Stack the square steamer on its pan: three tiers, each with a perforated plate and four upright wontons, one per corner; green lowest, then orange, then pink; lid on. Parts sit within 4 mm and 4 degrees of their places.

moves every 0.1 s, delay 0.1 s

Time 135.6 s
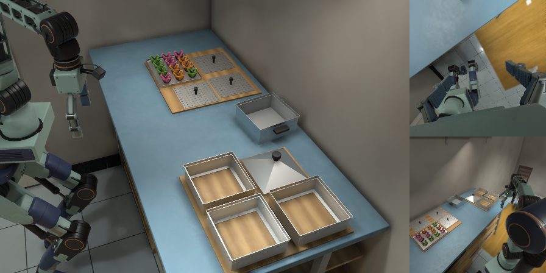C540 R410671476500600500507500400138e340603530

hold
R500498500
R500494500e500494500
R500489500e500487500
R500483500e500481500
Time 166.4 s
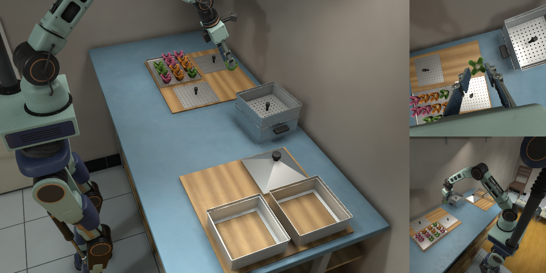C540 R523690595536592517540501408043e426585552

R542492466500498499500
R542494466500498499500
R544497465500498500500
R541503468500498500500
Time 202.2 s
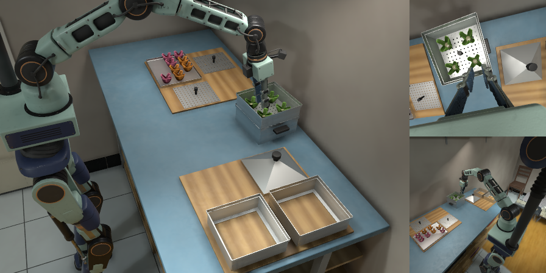C540 R547695534519598509542500409024e450603527

R486499452499501499500
R485505451499501499500
R485508450499501499500
R485510451499501499500
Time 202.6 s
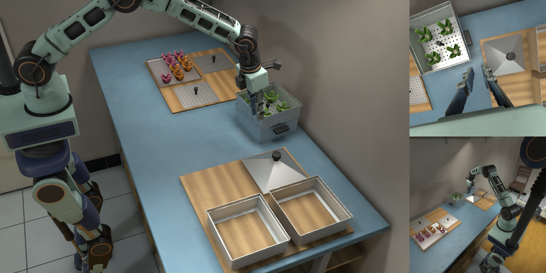C540 R541695513521598507541498409024e445594518

R485510450498501499500
R486510451498501499500
R486510450498501499500
R485510450498501499500
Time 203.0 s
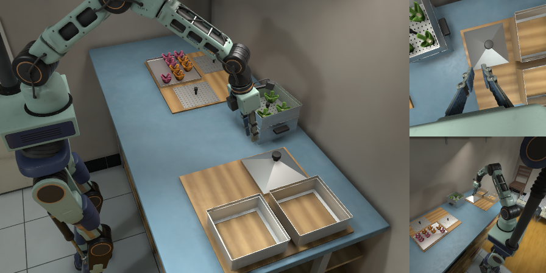C540 R534699492523597505539496408024e442590508

R485511449498501498500e496498479
R485510450499501498500e496500479
R485510450499501499500e496502476
R485510450499501499500
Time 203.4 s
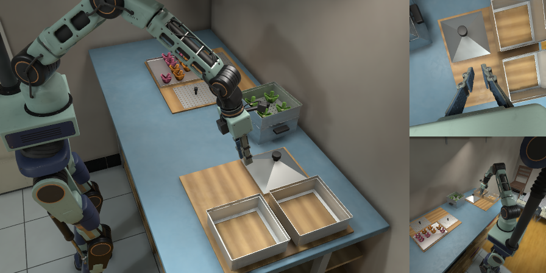C540 R528703472525597503538493408024e440590499

R485511450498501499500
R486513452498501498500
R488514458
R492514472499501499500
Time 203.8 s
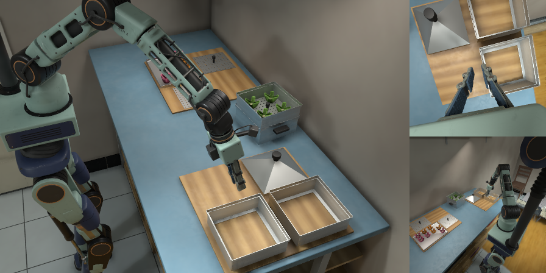C540 R521709449527596501537490407024e438592487

R496513484
R499508495
hold
hold
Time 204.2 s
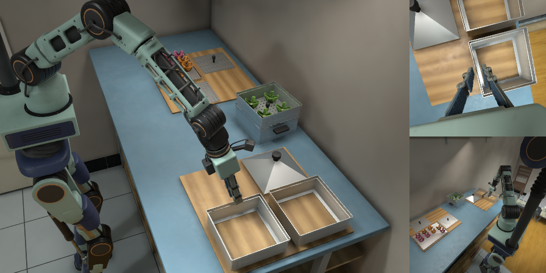C540 R519714443528596500536490407024e438595481

R500499501
hold
hold
hold
R500505500
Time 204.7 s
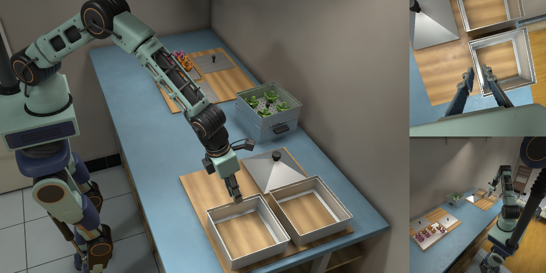C540 R519713443528596500536489407024e438595482

R500510500
R501517500501500501500
R501522500
R500521500500500500500
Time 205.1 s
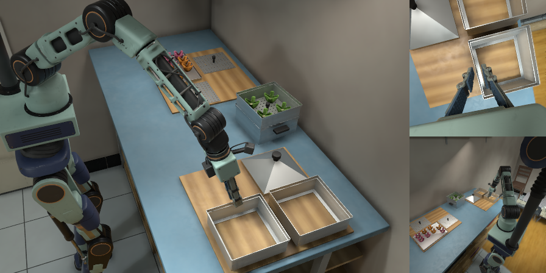C540 R519717443527596500536490407024e440597481

R499516500
R499510500
R500506500
hold
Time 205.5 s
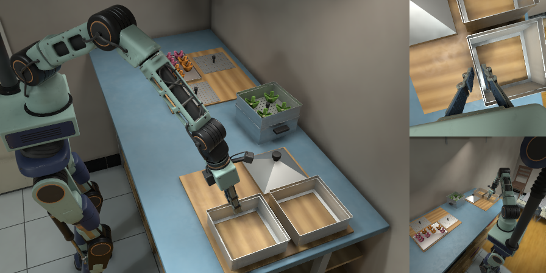C540 R519725443527596500536490407024e442601479

hold
R500500500500500500476
hold
hold
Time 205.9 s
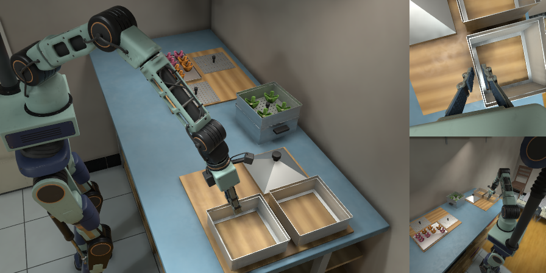C540 R519725443527596500536490407021e442602479

hold
hold
hold
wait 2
R499492500
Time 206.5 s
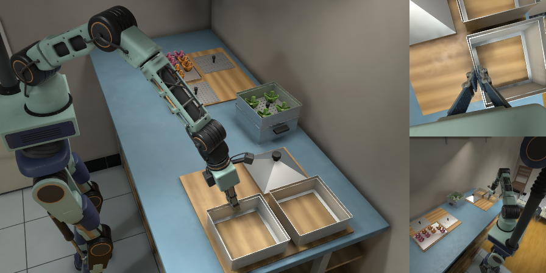C540 R519725443527596500536490407005e442602479

R500482500
R501466503
R502455510
R504453522
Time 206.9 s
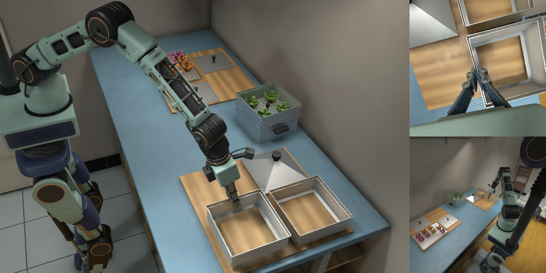C540 R519718443527596501536491407005e440598480

R507458534499499500500
R509472544499498500500
R511480551
R511485554
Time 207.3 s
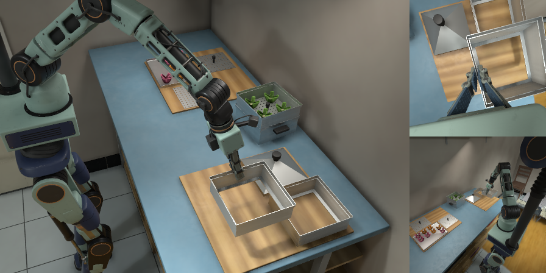C540 R522701457527596501537490408005e436587491

R511486554499499500500
R510487553500498500500
R511487553500498499500
R511487554
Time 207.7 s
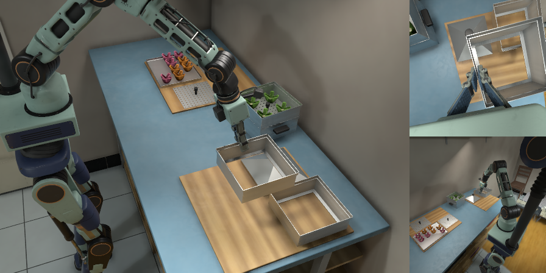C540 R527695480527596501538490408005e435583504

R511486554499498499500e500498531
R511486554
R511487553
R511491553500499500500
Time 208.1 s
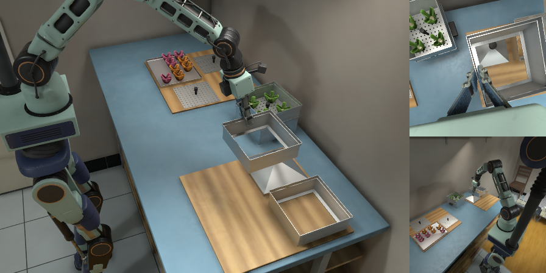C540 R532690504527596501540490409005e435582516

R511494555500498500500
R511498554
R512498554500498499500
R511499555
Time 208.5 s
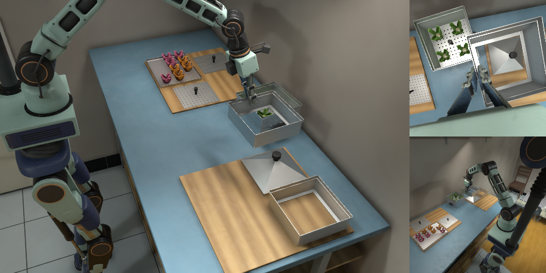C540 R538687527527596502541490410005e437585527

R511499554
R511499555500499499500
R512499555499498499500
R512501552
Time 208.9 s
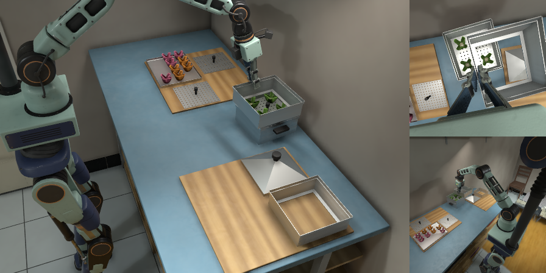C540 R543687551527596502543490410005e441593538

R510503548500499499500
R507507533
R504510518
R502507506
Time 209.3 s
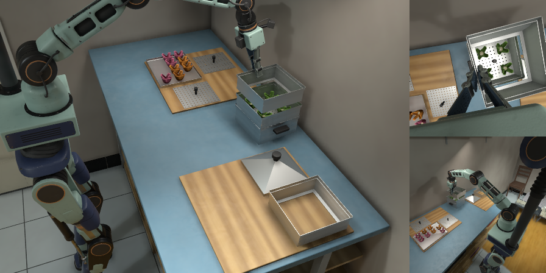C540 R547689571527596502544490411005e445605547

R500502501500499499500
hold
hold
hold
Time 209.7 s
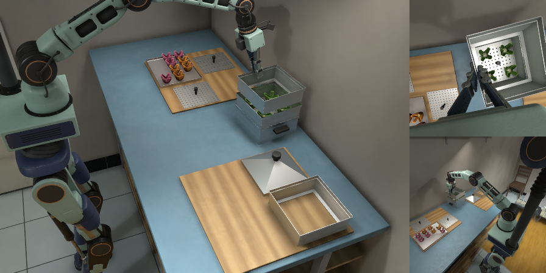C540 R548691573527596503545490411005e445606547

R501503500498501499500
R501508500497502498500
R500512501
R499511500
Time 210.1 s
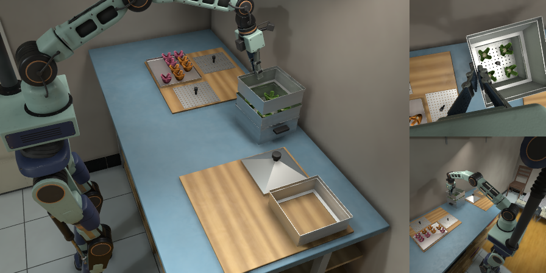C540 R548693573528596501544488411005e445607549

R500507500
R500504500
hold
hold
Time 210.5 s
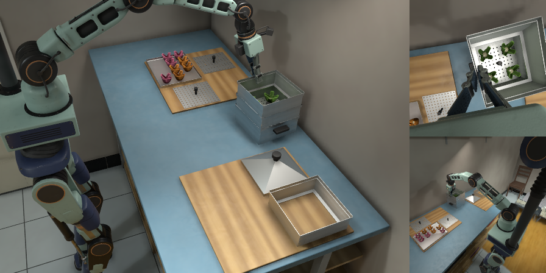C540 R548697573528596501544488411005e446608549

hold
R500500500500500500513
hold
hold
hold
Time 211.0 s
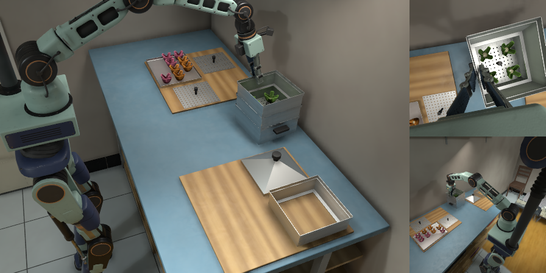C540 R548697573528596501544488411018e446608549

hold
hold
R500493500
R500484500500500500511
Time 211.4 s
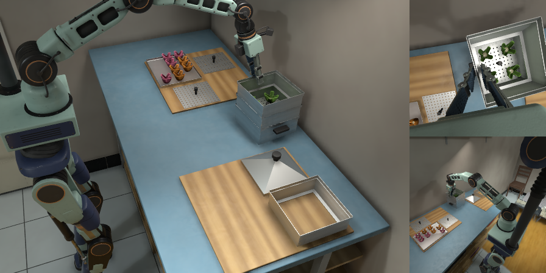C540 R548697573528596501544488411019e446608549

R499472500
R496466501
R486469506
R475480513501501500500
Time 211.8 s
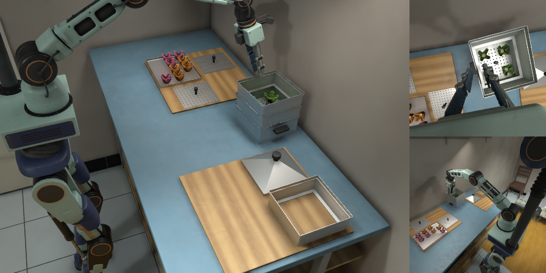C540 R547685574529596501544488411030e444604548

R464494519503501499500
R457507522503502499500
R456518522503502500500e471477513
R458526522503501500500
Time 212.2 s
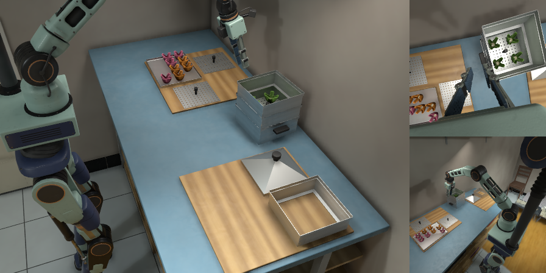C540 R531684582530595504541491409030e432590551

R460530520503501500500
R460531519503502500500
R460530520503502499500
R460530521502502499500
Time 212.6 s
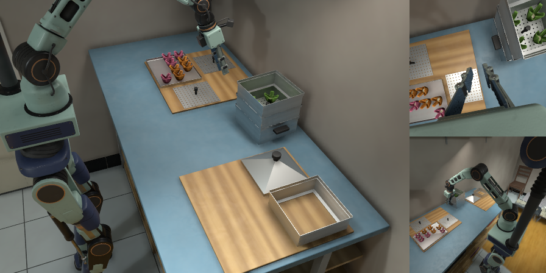C540 R513697591532595508539494408030e422584556

R460530520502501500500
R462530519503501500500
R463532518503501500500
R467531517502501500500
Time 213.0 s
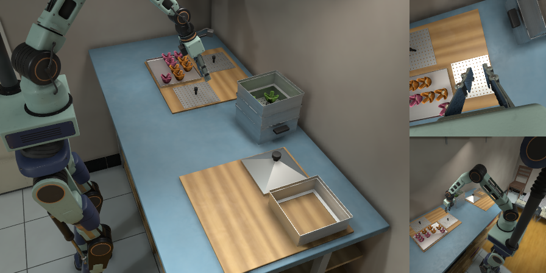C540 R496710600533594511537498407030e416584562

R479524511502501500500
R489518505
R496509501
hold
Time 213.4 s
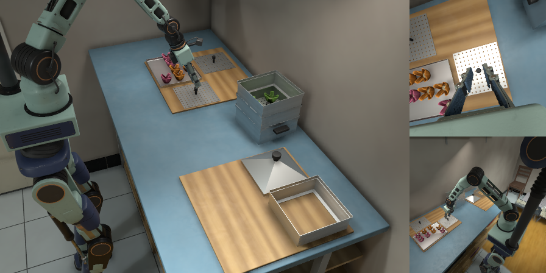C540 R489720604534593512536499407030e413587568

hold
R500500500
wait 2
R501504500
R502508500
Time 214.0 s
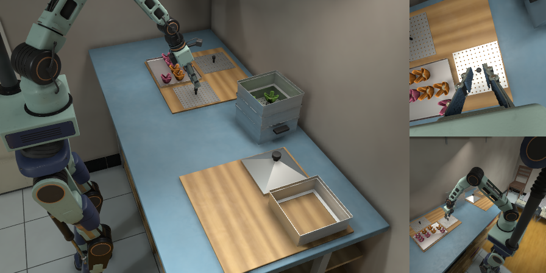C540 R488720604534593512536499407030e414587568

R501513500
R500514500
R500513500
R500510500
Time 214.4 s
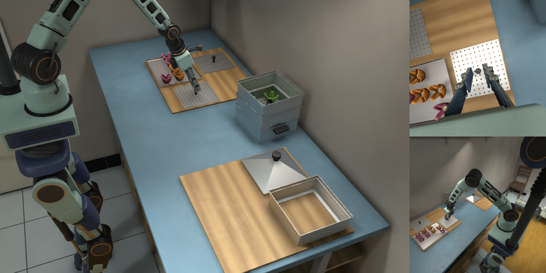C540 R489726604534593512536499407030e416590569

R500506500
R500504500
hold
hold
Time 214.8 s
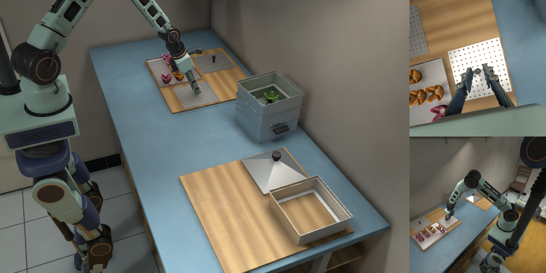C540 R489728604534593512536499407030e417592570

R500499500500500500470
hold
hold
hold
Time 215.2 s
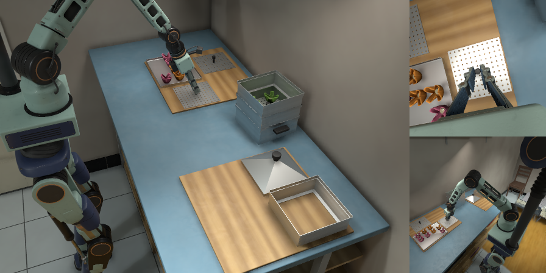C540 R489728604534593512536499407016e417592570

hold
hold
R500492500
R501482499
R504468497
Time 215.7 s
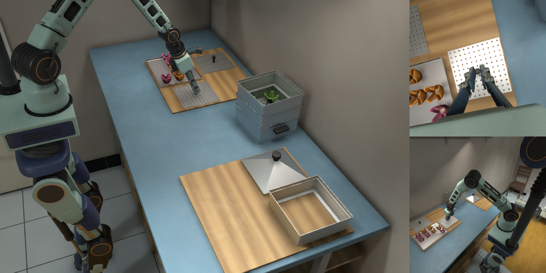C540 R489727604534593512536499407015e417592570

R509457493
R517452488500499500500
R524453482
R528455480500499500500
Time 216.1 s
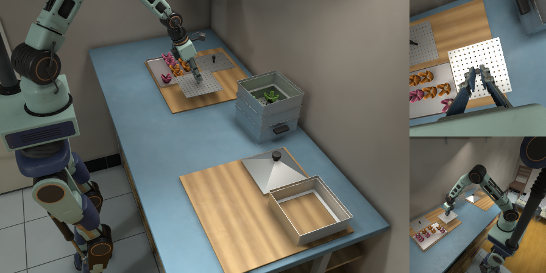C540 R493710601534593513537499407015e413583563

R528456480500499500500
R527457481500498500500
R528458480
R532460478500499500500
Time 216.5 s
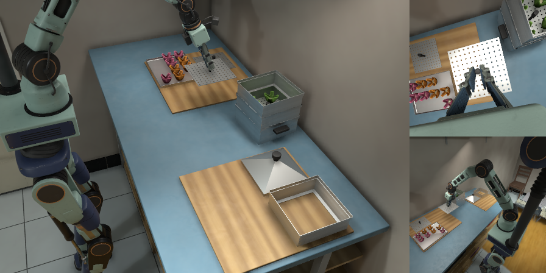C540 R504691592533594514539500408015e414576552

R535466475500499500500
R539480472500498499500
R543493470500498499500
R546499468500498499500
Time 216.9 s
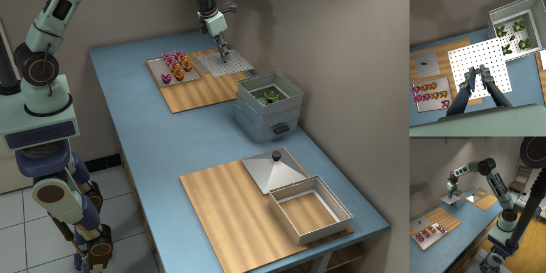C540 R519677581532594514541500409015e420576544

R546500468
R546499466500498499500
R545500467
R543503469501498499500
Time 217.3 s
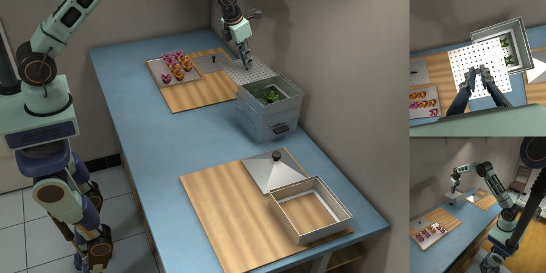C540 R539677567531594515544500410015e434586538

R540505472
R529509480500499499500
R516511489
R505507497
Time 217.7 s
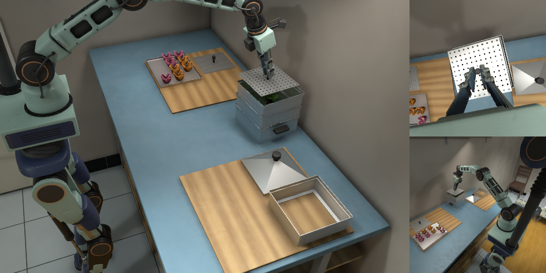C540 R555679555531594516546500411015e447600532

R501501499
hold
hold
hold
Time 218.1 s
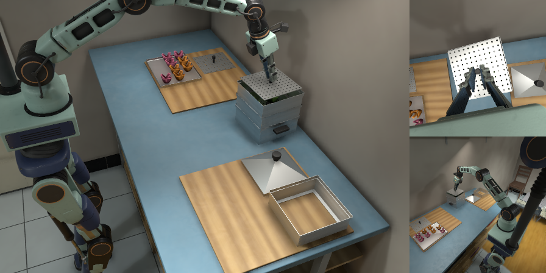C540 R557681554532593516546500411015e448601531

R500506500
R500512500
R500513500
R500509500
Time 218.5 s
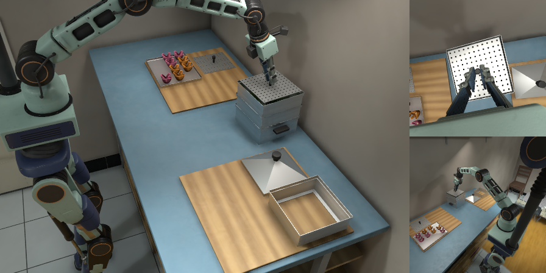C540 R557685554532594516546500411015e448602531

R500507500
R500509500
R500517500
R500524500
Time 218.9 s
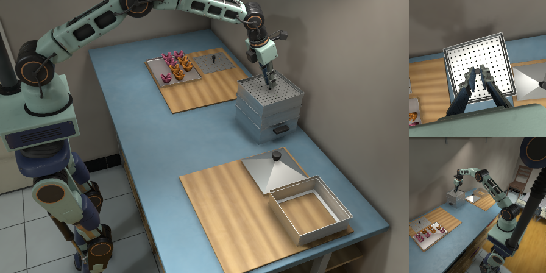C540 R557689554532594516546500411015e449603532

R499524500
R500518500
R500511500
R500507500
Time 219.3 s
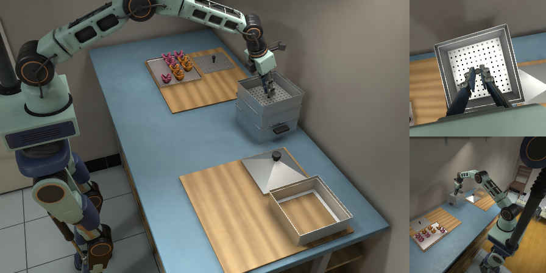C540 R557698554532593516546500411015e451606532

hold
hold
R500501500500500500510
hold
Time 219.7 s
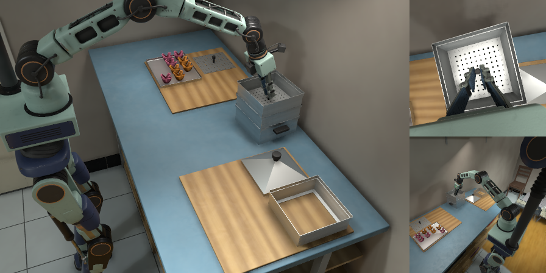C540 R557699554532593516546500411015e451607532

hold
hold
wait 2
R500492500
R499482500
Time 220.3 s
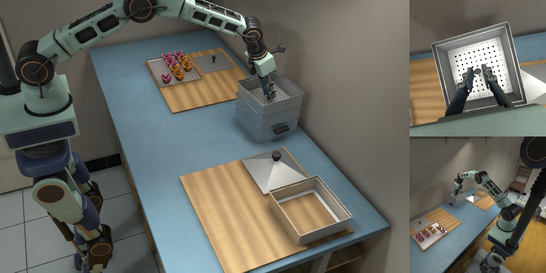C540 R557700554532593516546500411025e451607532

R499471500
R498464501500500500523
R495464505e490485506
R488468512500501500500
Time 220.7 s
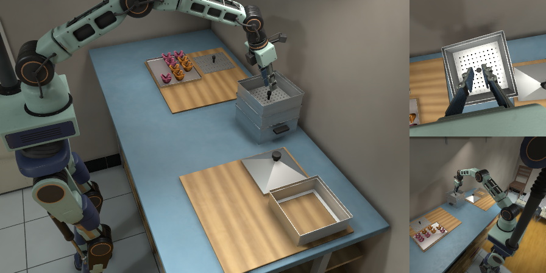C540 R556688554532593516546499411026e449602531

R477479524500502500500
R467490534500502499500
R462498539501502499500
R460500540501502499500
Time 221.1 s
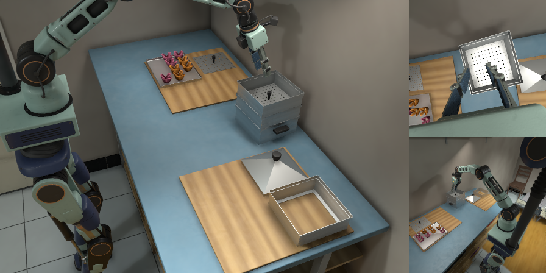C540 R547679563533593516544499410048e440592537

R462503538500502499500
R463506537500502500500
R463512538500503500500
R463517537
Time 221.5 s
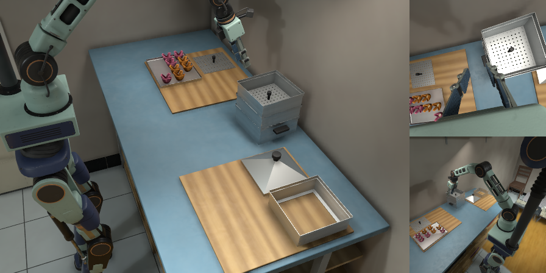C540 R531680581536592516541500409048e427582545

R464519536500502499500
R464520536501502499500
R465519536501502499500
R464520537501502500500
